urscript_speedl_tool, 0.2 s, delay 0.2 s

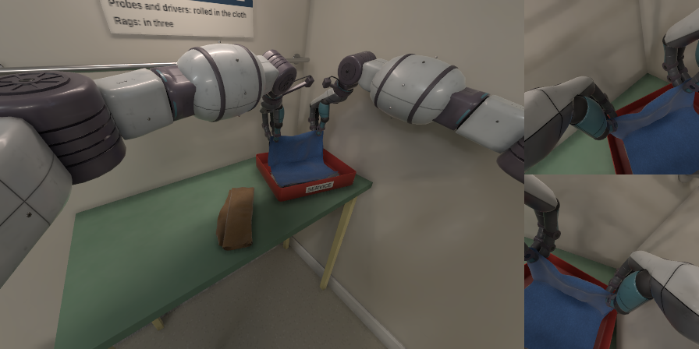R 221 277 748, -1 100 -6, -33 5 94, 1, tips 22 49 152, 29 69 153, 6 72 153. L 48 276 686, 13 99 0, 33 -5 -94, 1, tips 22 -49 152, 29 -69 153, 6 -72 153. Base. Head -17 33. Camera 438, 0 54 84, 100 0 0

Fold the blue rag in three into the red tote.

speedl(in_tool([-0.001, -0.018, 0.025, -0.02, -0.01, 0.00]), a=5) # right
rq_move(255) # right
set_thumb([0.000, 0.000, 0.000]) # right
set_index([0.000, 0.000, 0.000]) # right
set_middle([0.000, 0.000, 0.000]) # right
speedl(in_tool([-0.005, 0.019, 0.027, 0.00, 0.00, 0.00]), a=5) # left
rq_move(255) # left
set_thumb([0.000, 0.000, 0.000]) # left
set_index([0.000, 0.000, 0.000]) # left
set_middle([0.000, 0.000, 0.000]) # left
set_base([0.000, 0.000, 0.00])
set_head([0.00, 0.00])
